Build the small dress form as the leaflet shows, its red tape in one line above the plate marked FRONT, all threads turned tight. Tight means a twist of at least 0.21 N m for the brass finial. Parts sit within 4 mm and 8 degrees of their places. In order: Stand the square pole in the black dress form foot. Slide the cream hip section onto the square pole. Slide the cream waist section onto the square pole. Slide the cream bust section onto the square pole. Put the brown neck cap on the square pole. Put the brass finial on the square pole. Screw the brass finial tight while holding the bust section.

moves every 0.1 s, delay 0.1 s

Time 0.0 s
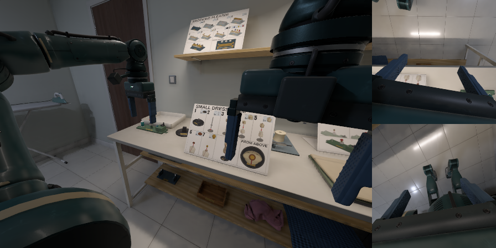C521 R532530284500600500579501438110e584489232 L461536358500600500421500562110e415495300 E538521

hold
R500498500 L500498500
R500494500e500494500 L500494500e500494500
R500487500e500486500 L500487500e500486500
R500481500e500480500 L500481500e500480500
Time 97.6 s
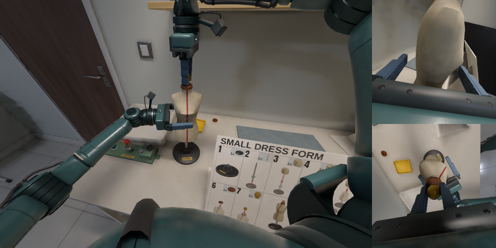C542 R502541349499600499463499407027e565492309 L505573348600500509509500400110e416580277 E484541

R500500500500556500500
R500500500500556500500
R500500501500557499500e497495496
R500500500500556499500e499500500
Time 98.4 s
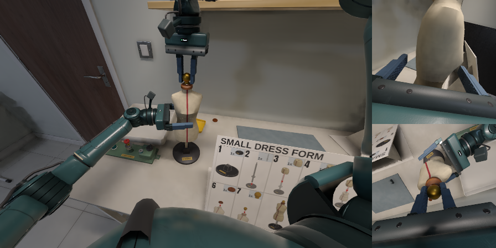C542 R502541349499600500409499541027e564487306 L505573348600500509509500400110e415580277 E484541

R500500500500556500500e499500501
R500500500500556500500
R500500500500556500500
R500500500501553500500
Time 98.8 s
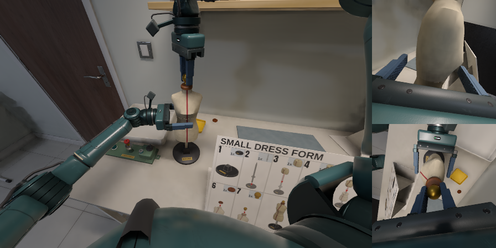C542 R502541348500600500467500594027e563487306 L505573348600500509509500400110e415580277 E484541

R500499501501534500500
R501499501500514500500
hold
R500499500
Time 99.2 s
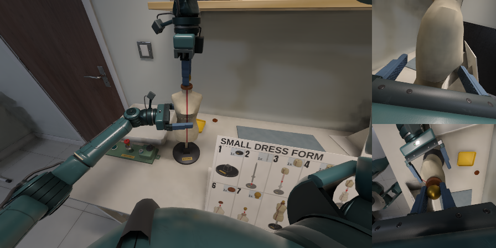C542 R502541349500600500516500599027e561484303 L505573348600500509509500400110e416580277 E484541

R500499499501496500511 L500500500500500500460
R500499500501477500500 L500500501500500500460
R500499500500457500500 L500500502500500500460
R500501500499447500500 L500500502500500500460
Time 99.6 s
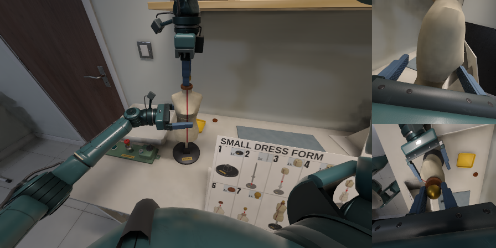C542 R502541349500600500505500600036e562485304 L505573348600500509509500400101e416580277 E484541

R499501500500445500500 L500500501500500500460
R500500500500444500500 L500500500500500500460
R500500500500444500500 L500499500500500500460
R500500500500445500500 L500500500500500500460
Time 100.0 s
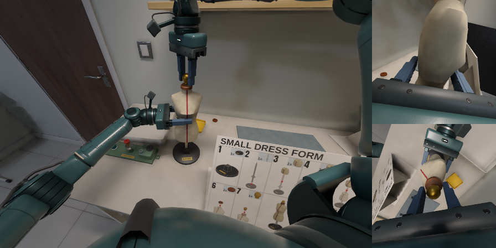C542 R502541349500600500433500574038e565490308 L505573349600500509509500400065e416580277 E484541

R500501500500445500500e502508506 L500500500500500500490
R500500500500444500500 L500500500500500500490
R500500500500444500500 L500500500500500500490
R500500500500445500500
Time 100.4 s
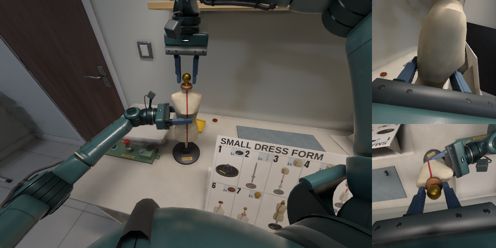C542 R502541349500600500400500503038e566494311 L505573349600500509509500400063e416580277 E484541

R500500500500445500500
R499500500500444500500
R500500500500444500500e500507505
R500500500500444500500
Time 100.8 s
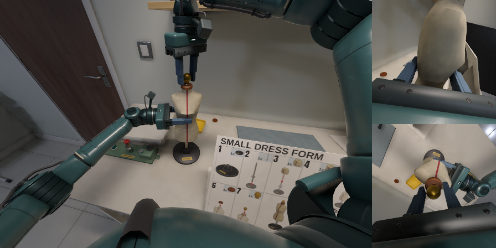C542 R502541349499600500422500438038e567499315 L505573349600500509509500400063e416580277 E484541

R500500499500445500500
R500501500500445500500
R500500500500444500500
R500500500500444499500e498506504
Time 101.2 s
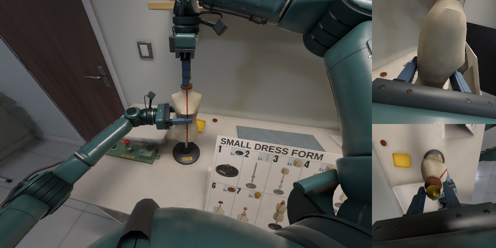C542 R502541349499600500501500400038e567503317 L505573349600500509509500400063e416580277 E484541

R499500500500445499500
R499500500500445500500
R500500500499444500500
R501500500499444500500e500504502
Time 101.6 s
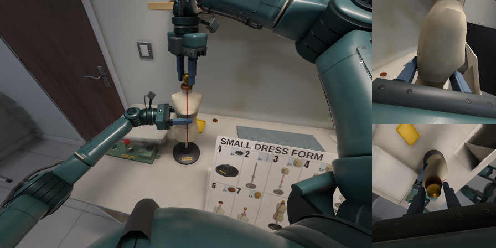C542 R502541349500600500572500431038e567506318 L505573349600500509509500400063e416580277 E484541

R500500500500444500500e500496498
R500500500500444500500
R500500500500445500500
R500500500500445500500
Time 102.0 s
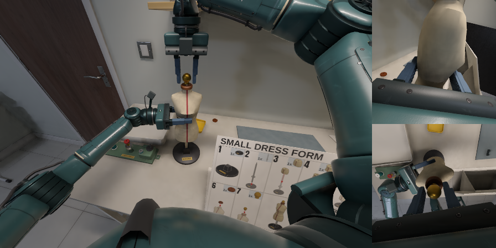C542 R502541349500600500600500505038e567507319 L505573349600500509509500400063e416580278 E484541

R500500500500452500462e499504502
R500500500500490500500
R499500500500531500500
R500500500500553500500
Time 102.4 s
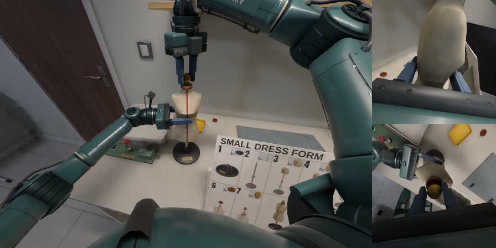C542 R502541349500600500583500556029e567509320 L505573349600500509509500400063e416580277 E484541

R500500499500558500500e501490495
R500500499500558500500
R500500499500558500500
R500500500500558500500
